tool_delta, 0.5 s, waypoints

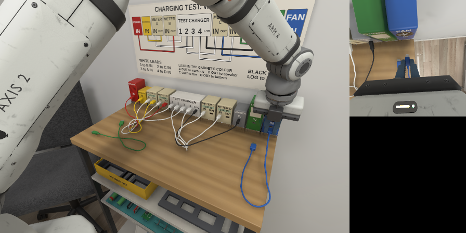R 278 323 458, 13 97 22, 86 0 -51, 12. Base. Camera 398, -2 50 87, 100 5 0

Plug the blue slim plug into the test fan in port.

R532497535500500499488 B500500500
